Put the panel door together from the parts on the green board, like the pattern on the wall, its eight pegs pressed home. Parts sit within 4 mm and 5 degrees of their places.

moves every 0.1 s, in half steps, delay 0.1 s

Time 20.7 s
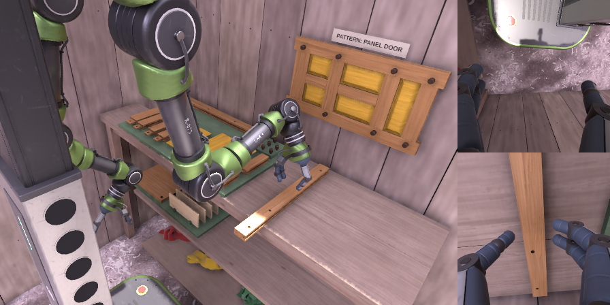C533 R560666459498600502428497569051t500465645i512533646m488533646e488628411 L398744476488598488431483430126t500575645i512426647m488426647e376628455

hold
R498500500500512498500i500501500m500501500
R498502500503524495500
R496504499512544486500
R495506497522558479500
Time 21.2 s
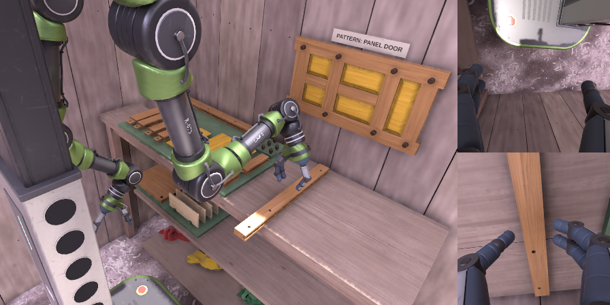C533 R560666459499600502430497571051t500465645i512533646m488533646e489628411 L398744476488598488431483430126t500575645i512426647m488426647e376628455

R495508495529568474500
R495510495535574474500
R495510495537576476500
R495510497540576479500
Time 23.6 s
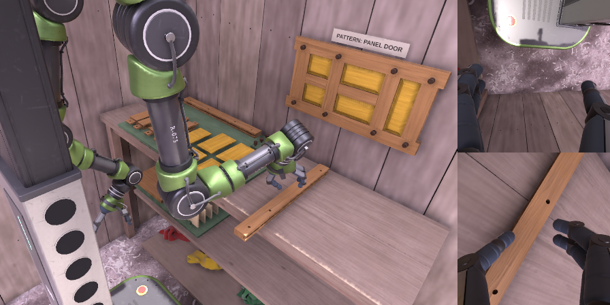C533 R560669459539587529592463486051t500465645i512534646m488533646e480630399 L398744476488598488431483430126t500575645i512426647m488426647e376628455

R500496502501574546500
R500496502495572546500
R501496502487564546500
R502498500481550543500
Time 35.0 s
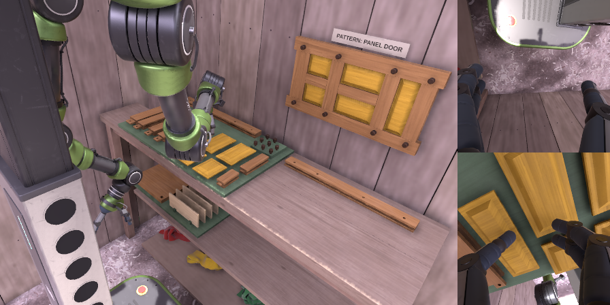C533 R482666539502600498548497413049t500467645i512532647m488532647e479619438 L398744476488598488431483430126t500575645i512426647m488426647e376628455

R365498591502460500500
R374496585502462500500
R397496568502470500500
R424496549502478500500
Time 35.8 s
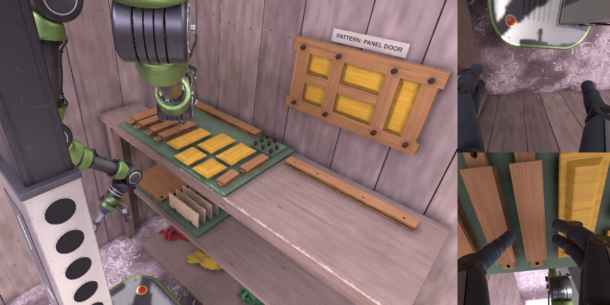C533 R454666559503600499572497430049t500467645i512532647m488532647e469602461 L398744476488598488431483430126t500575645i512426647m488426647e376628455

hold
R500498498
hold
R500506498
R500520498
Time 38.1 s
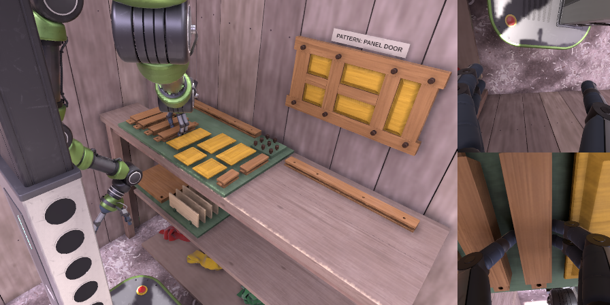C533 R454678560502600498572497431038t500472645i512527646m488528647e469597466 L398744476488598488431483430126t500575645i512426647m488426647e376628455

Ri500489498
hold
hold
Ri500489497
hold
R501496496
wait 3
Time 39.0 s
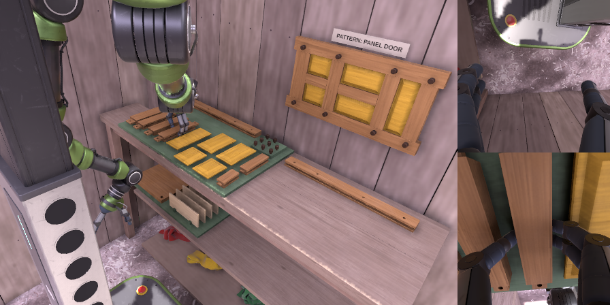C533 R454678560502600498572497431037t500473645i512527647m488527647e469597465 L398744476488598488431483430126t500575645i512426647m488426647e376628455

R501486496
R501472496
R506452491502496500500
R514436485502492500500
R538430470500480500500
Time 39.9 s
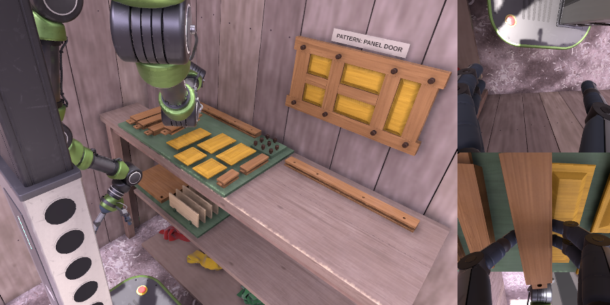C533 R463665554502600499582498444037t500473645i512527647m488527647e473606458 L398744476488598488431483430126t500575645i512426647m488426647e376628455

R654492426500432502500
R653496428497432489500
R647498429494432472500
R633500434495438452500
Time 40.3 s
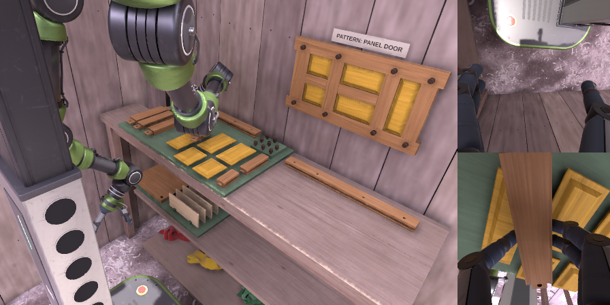C533 R483663544502600500596498472037t500473645i512527647m488527647e484608453 L398744476488598488431482430126t500575645i512426647m488426647e376628455

R622500437496442439500
R621500433503440437500
R630498425508434440500
R638500414510428449500
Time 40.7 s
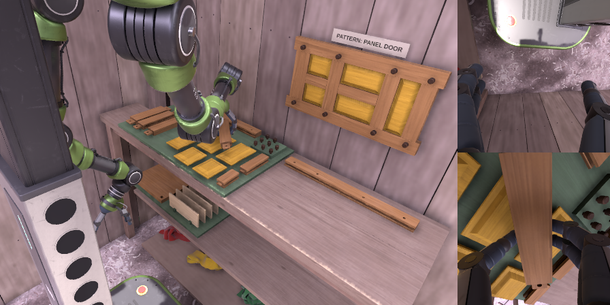C533 R508663533530595505595470510037t500473645i512527647m488527647e486612448 L398744476488598488431483430126t500575645i512426647m488426647e376628455

R642500407512424458500
R643500403512422466500
R641500403512420474500
R641500403510420484500
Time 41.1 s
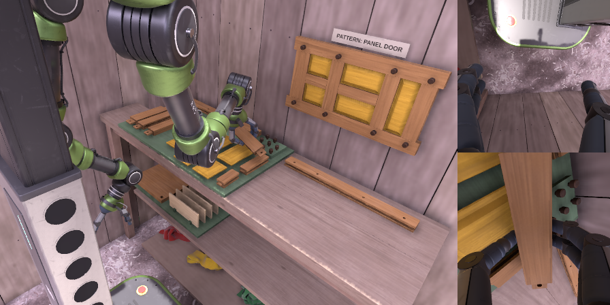C533 R527663521546586525577448538037t500473645i512527647m488527647e486621432 L398744476488598488431483430126t500575645i512426647m488426647e376628455

R640500407504422493500
R640498408499422498500
R639498410494422501500
R636498406487422503500
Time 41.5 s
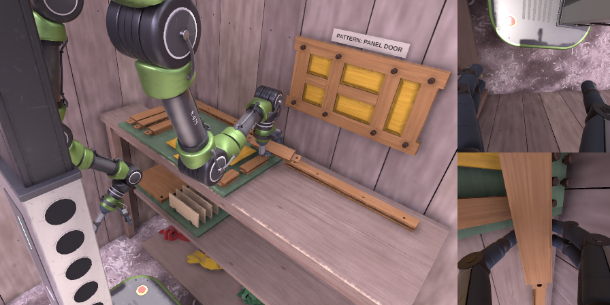C533 R553663505534580549546440565037t500473645i512527647m488527647e492624421 L398744476488598488431483430126t500575645i512426647m488426647e376628455

R627498399480420505500
R612496385476420505500
R594494375473420502500
R574496366465422500500
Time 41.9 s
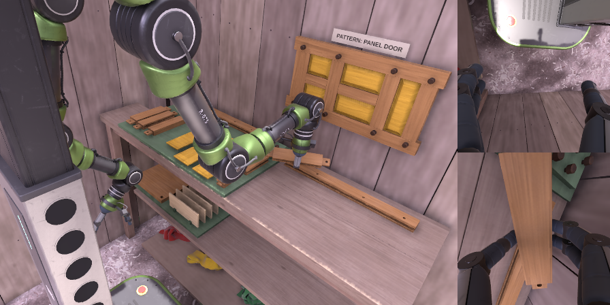C533 R573663490509585552515447584037t500473645i512527647m488527647e505620421 L398744476488598488431482430126t500575645i512426647m488426647e376628455

R557494368456426495500
R544494379443434488500m500491497
R534496393434442482500
R534496393436442474500
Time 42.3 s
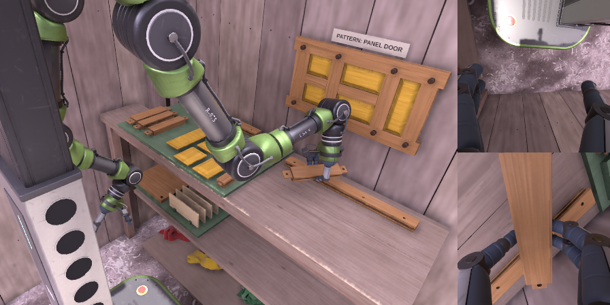C533 R583663471493593537482463591037t500473645i512527647m488527647e513617420 L398744476488598488431483430126t500575645i512426647m488426647e376628455

R536498385445438474500
R543504375467434482500
R545514373489438493500
R547534390502452500500
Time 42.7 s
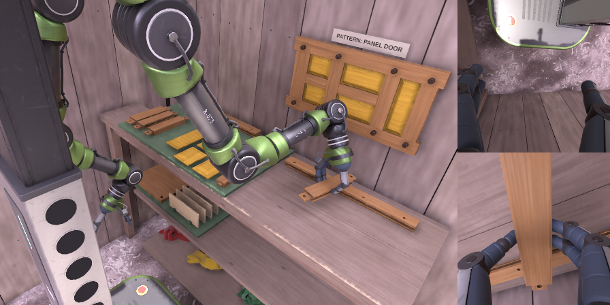C533 R591664450499600501445498584037t500473645i512527647m488527646e509619418 L398744476488598488431482430126t500575645i512426647m488426647e376628455

R546552414503468503500
R536566445
R525570467
R514562485
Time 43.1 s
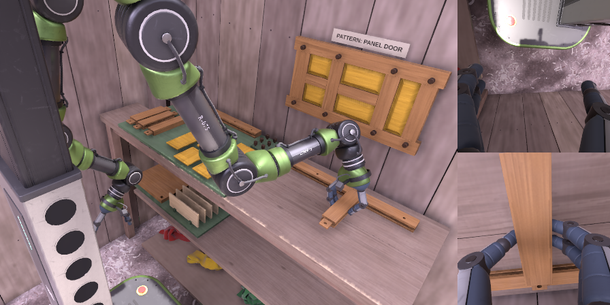C533 R598671434497600501428497570037t500473645i512527647m488527646e509621410 L398744476488598488431483430126t500575645i512426647m488426647e376628455

R506550493
R500534498
R498520500
hold
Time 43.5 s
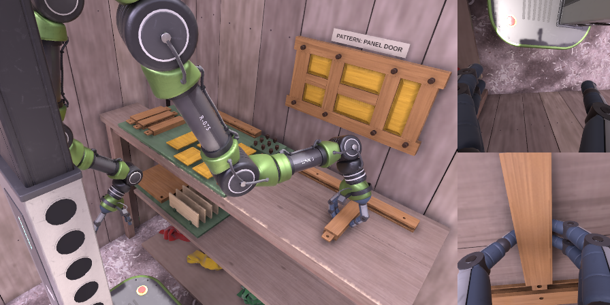C533 R600680432497600501428497569037t500473645i512527647m488527646e510621410 L398744476488598488431482430126t500575645i512426647m488426647e376628455

R498502500500500498500
hold
hold
hold
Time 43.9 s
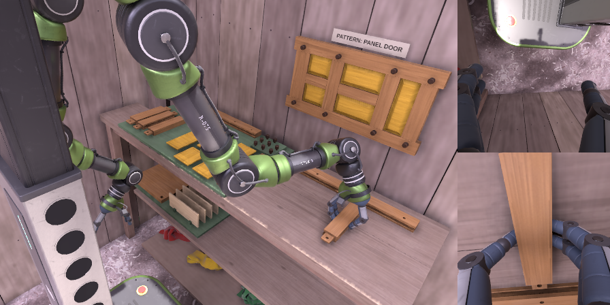C533 R600681432498600501428498569037t500473645i512527647m488527646e509621410 L398744476488598488431483430126t500575645i512426647m488426647e376628455

R499498504
R502498507
R505498512
R508498516
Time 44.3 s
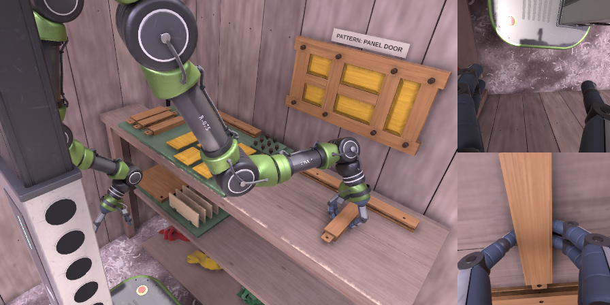C533 R600681433498600501428498569037t500473645i512527647m488527646e509621410 L398744476488598488431483430126t500575645i512426647m488426647e376628455

R512498517
R514498518
R516498518
R518498521
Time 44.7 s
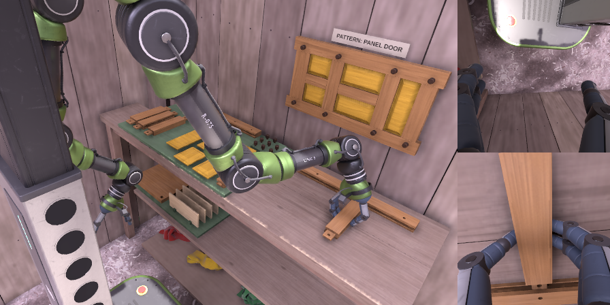C533 R602681435498600501428498569037t500473645i512527647m488527646e512620412 L398744476488598488431483430126t500575645i512426647m488426647e376628455

R518498521
R516498518
R513498514
R508500510
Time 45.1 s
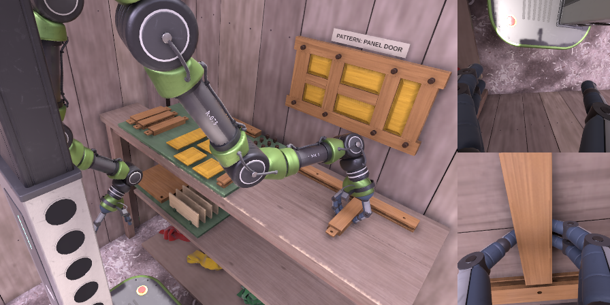C533 R606681439498600501428498569037t500473645i512527647m488527646e516617414 L398744476488598488431483430126t500575645i512426647m488426647e376628455

R505498505
R501500502t500509498i500492498m500493499
Rt500503499i500497499m500498499
Rt500499500i500501500m500501500
Rt500498500i500502500m500502500
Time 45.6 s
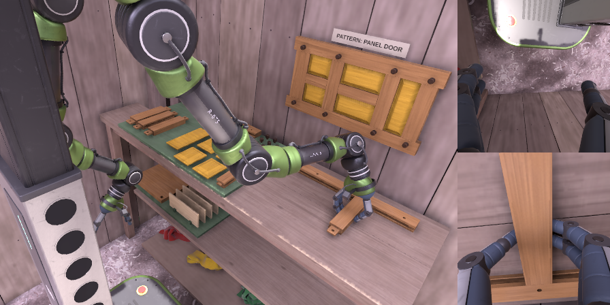C533 R607681440498600501428498569037t500473645i512527647m488527646e517616415 L398744476488598488431483430126t500575645i512426647m488426647e376628455

Rt500497500i500503500m500503500
Rt500496500i500504500m500504500
Rt500494500i500504500m500505500
Rt500496500m500503500
hold
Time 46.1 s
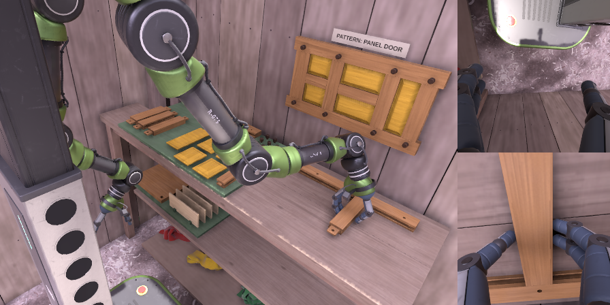C533 R607682440498600501428498569047t500468645i512532647m488532646e517616415 L398744476488598488431483430126t500575645i512426647m488426647e376628455

hold
R498496500
R498490500
R498480500
R498464500
R498448500
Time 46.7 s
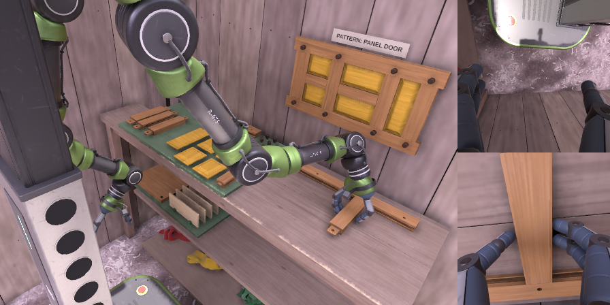C533 R607681440498600501428498569051t500466645i512533647m488533646e517616415 L398744476488598488431483430126t500575645i512426647m488426647e376628455

R498434500
R498430500
R498438500
R498452500
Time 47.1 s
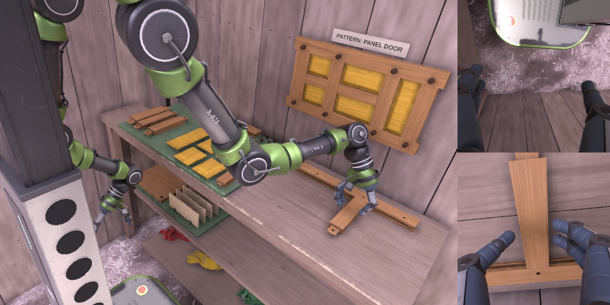C533 R607672440498600501428498569051t500466645i512533647m488533646e517616415 L398744476488598488431483430126t500575645i512426647m488426647e376628455

R498470500
R498484500
hold
hold
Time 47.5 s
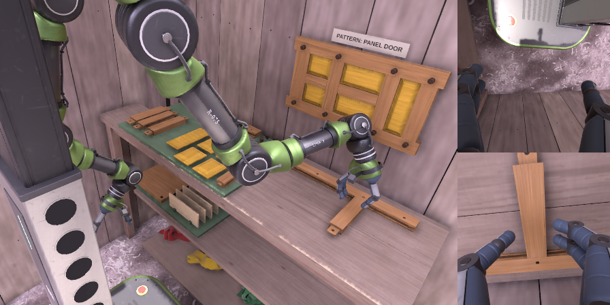C533 R607666440498600501428498569051t500466645i512533647m488533646e517616415 L398744476488598488431483430126t500575645i512426647m488426647e376628455

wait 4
R496498501
hold
hold
hold
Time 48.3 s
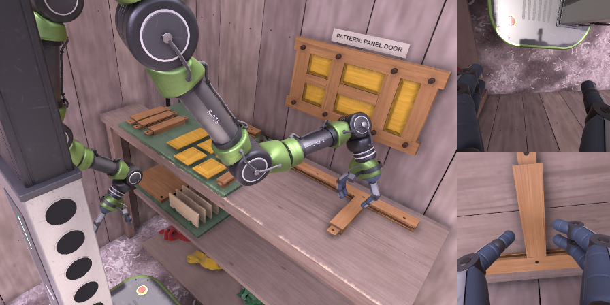C533 R606666440498600501428498569051t500466645i512533647m488533646e517616415 L398744476488598488431483430126t500575645i512426647m488426647e376628455

hold
B500503500
B500512500
B500525500
B500539500
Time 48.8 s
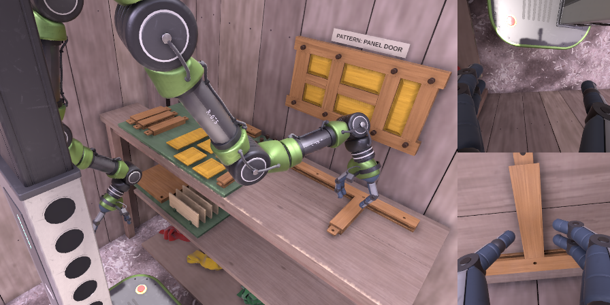C533 R605666442498600502428497569051t500466645i512533647m488533646e515616416 L396744478487598488431483430126t500575645i512426647m488426647e375628456

B499550501
B499558501
B499563501
B500564500
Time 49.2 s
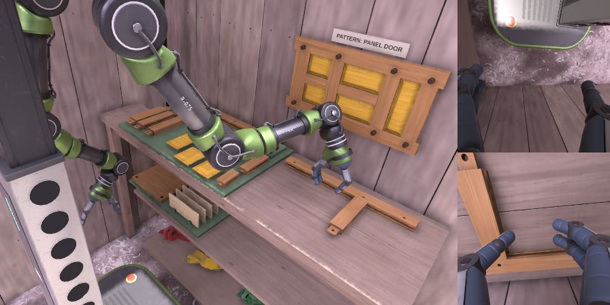C533 R591666456498600501428498569051t500466645i512533647m488533646e501616430 L382744491488598488431482430126t500575645i512426647m488426647e361628469

B499562500
B499558501
B499551501
B500541501
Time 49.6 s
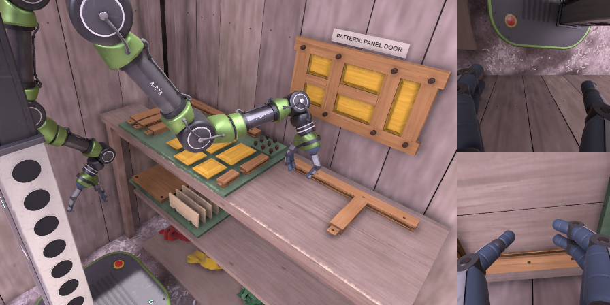C533 R569665477498600501428498569051t500466645i512533647m488533646e482616449 L361744512488598487431482430126t500575645i512426647m488426647e341628488

B500528500
B500515500
hold
hold
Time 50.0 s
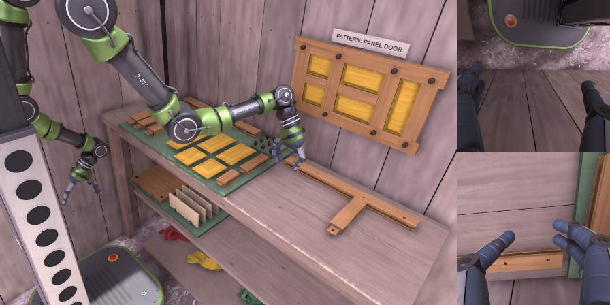C533 R561665485498600501428498569051t500466645i512533647m488533646e472616458 L353744519488598487431483430126t500575645i512426647m488426647e332628497

hold
hold
hold
hold
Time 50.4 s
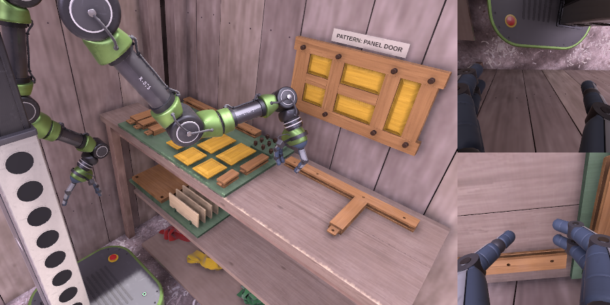C533 R562666483498600502428497569051t500466645i512533647m488533646e473616458 L354744518488598488431483430126t500575645i512426647m488426647e332628497

hold
hold
hold
R491498512500510500500
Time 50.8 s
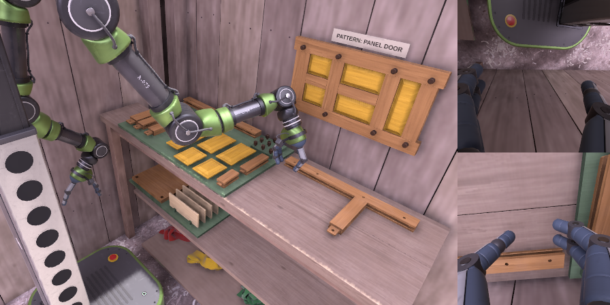C533 R562666484498600501428498569051t500466645i512533647m488533646e472616458 L353744519488598488431483430126t500575645i512426647m488426647e332628497

R480498532500522498500
R462498565503540495500
R446498588506556491500
R436498604514568483500
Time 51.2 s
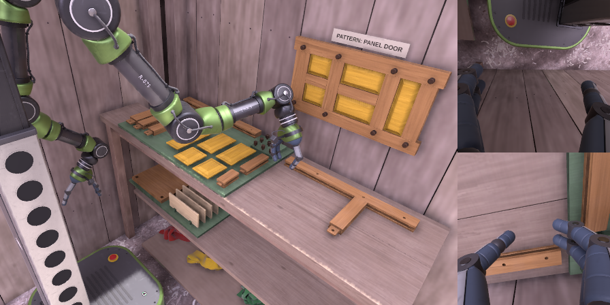C533 R559666490500600503438498578051t500466645i512533647m488533646e472616460 L353744519488598488431483430126t500575645i512426647m488426647e332628497

R430500611524574477500
R428500610531578473500
R428500608539578475500
R429498604544576478500
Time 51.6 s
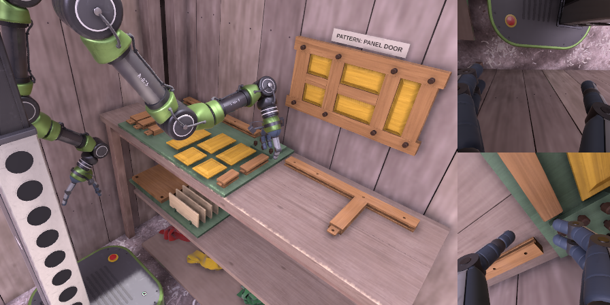C533 R548666508515598512473492596051t500466645i512533647m488533646e467617465 L353744519488598488431482430126t500575645i512426647m488426647e332628497

R430500600547574483500
R423500595551572492500
R416500591553570501500
R405500586553568509500
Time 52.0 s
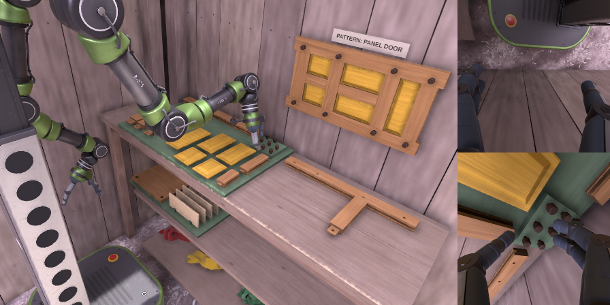C533 R537666525533590527511468594051t500466645i512533647m488533646e460619467 L353744519488598488431483430126t500575645i512426647m488426647e332628497

R395500586553564517500
R388498586547558526500
R384498587541554533500
R384498587535552542500
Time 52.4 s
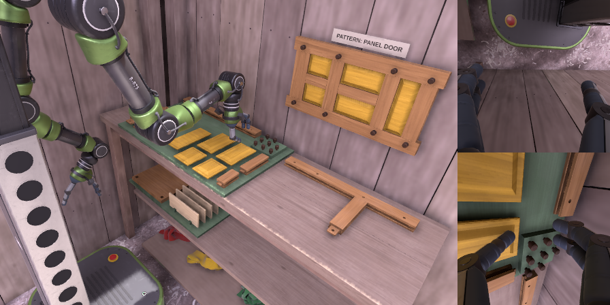C533 R521666539537584540544447572051t500466645i512533647m488533646e453622465 L353744519488598488431483430126t500575645i512426647m488426647e332628497

R384500587528554546500
R386498588521556550500
R388498586514560553500
R392496579503566554500
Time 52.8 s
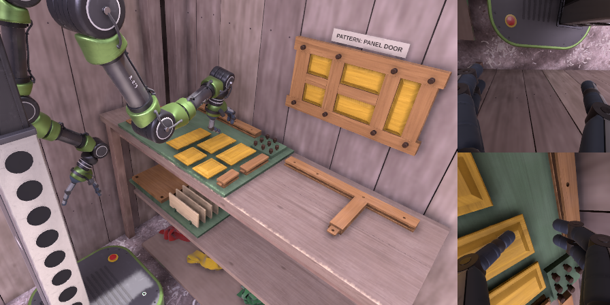C533 R503666553529586542575452546051t500466645i512533647m488533646e450622468 L353744519488598488431483430126t500575645i512426647m488426647e332628497

R395496569493568554500
R392496554483572552500
R389496543478574548500
R381496531473576543500
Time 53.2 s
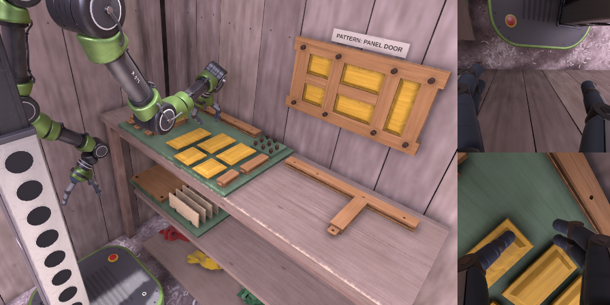C533 R488666563519593532595474518051t500466645i512533647m488533646e450619475 L353744519488598488431483430126t500575645i512426647m488426647e332628497

R375496523469576536500
R370498518466578529500
R366498517468580523500
R362498516477580517500
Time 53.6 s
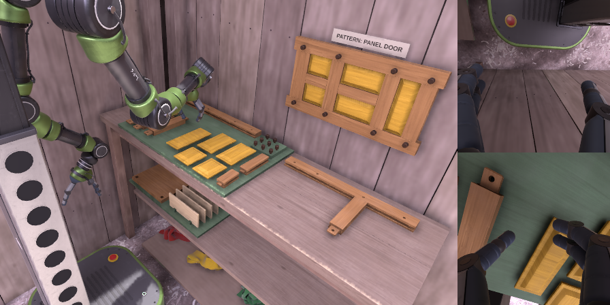C533 R468666568508599511598494479051t500466645i512533647m488533646e446618480 L353744519488598488431483430126t500575645i512426647m488426647e332628497

R367498515487576509500
R387498509495564505500
R416498506500548502500
R450498502502530500500
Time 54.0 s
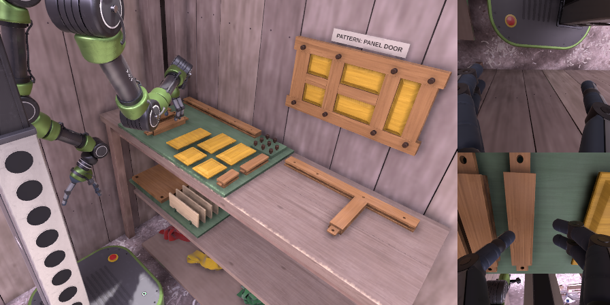C533 R445666571503600498578496438051t500466645i512533647m488533646e438620478 L353744519488598488431483430126t500575645i512426647m488426647e332628497

hold
hold
hold
hold
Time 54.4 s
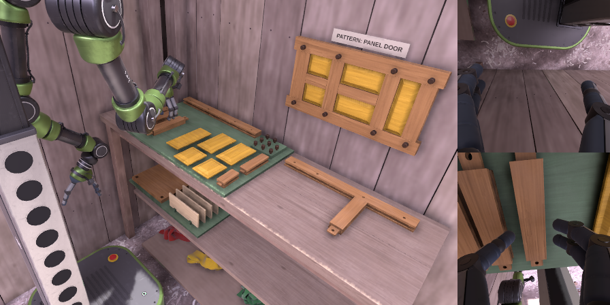C533 R441666571502600498572497431051t500466645i512533647m488533646e435621476 L353744519488598488431483430126t500575645i512426647m488426647e332628497

R499498498
hold
R500504498
R500514498
R502528500
R502542500500500502500
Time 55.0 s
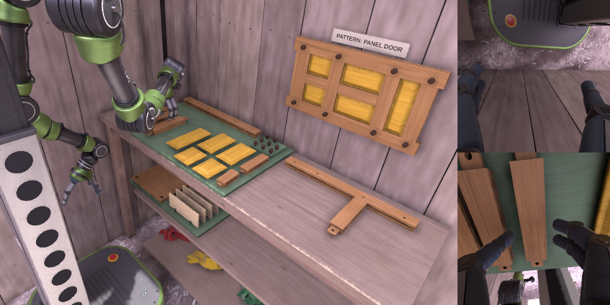C533 R441666571502600498572497431051t500466645i512533647m488533646e435621476 L353744519488598488431483430126t500575645i512426647m488426647e332628497

R502548500
R500546500
R499540498
R499532498
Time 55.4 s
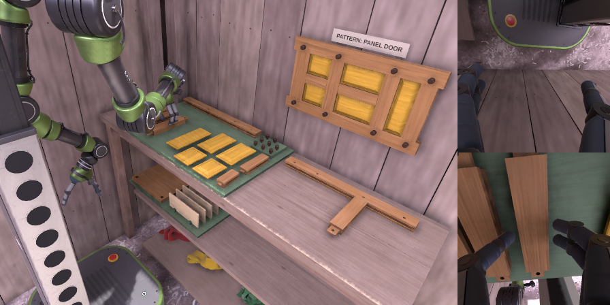C533 R441673572502600498572497431051t500466645i512533647m488533646e435621476 L353744519488598488431483430126t500575645i512426647m488426647e332628497

R499522498
hold
hold
hold
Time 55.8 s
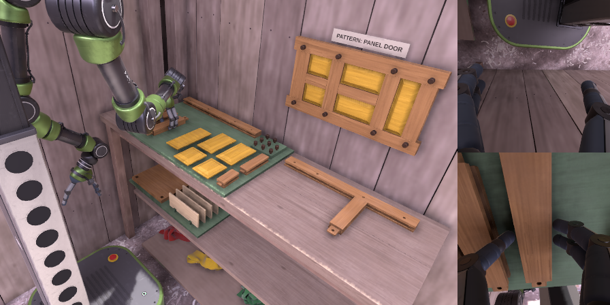C533 R441678572501600498572497431051t500466645i512533647m488533646e435622476 L353744519488598488431483430126t500575645i512426647m488426647e332628497

Rt500504500i500496500m500496500
Rt500512500i500488500m500489500
Rt500511500m500489500
Rt500502499i500498499m500499500
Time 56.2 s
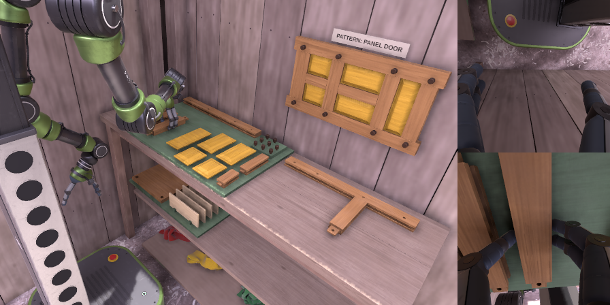C533 R441678572501600498572497431043t500470645i512529647m488530646e435622476 L353744519488598488431483430126t500575645i512426647m488426647e332628497

Rt500506498i500497499m500497499
Rt500511496i500493497m500494498
hold
Rt500512497i500490498m500491498
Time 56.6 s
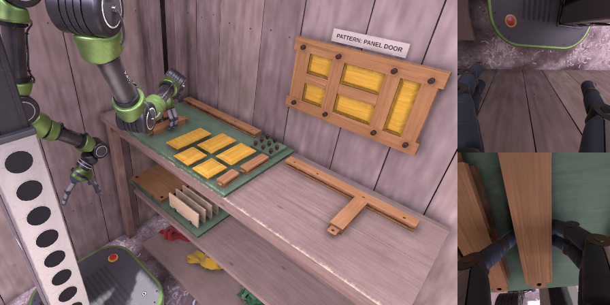C533 R441678572501600498572497431039t500472645i512528646m488528646e435622476 L353744519488598488431483430126t500575645i512426647m488426647e332628497

Rm500490498
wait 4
R501498496
hold
hold
R500498498
hold
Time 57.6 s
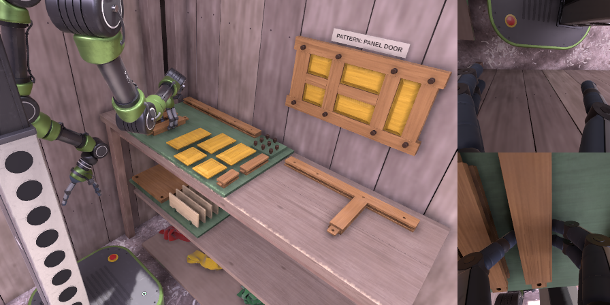C533 R441678572501600498572497431038t500473645i512528647m488528646e435622476 L353744519488598488431483430126t500575645i512426647m488426647e332628497

hold
R500488498
R501476496
R504456493500496500500
R511440488500490500500
R531432481500474500500
